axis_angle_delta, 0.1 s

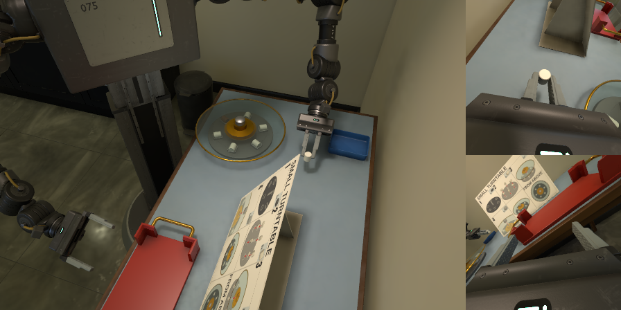R 384 -251 825, 73 67 -14, 58 -71 -40, 110. L 371 421 859, 61 -57 -55, -68 -73 0, 21. Base. Camera 923 -72 1665, -61 26 -75, 42 91 -3

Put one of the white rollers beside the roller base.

right position: 0.0 0.0 0.0
left position: -3.7 2.1 -2.9; rotation: 0.00 0.00 1.00 1.5; gripper: 1.3
base: 0.0 0.0 0.0
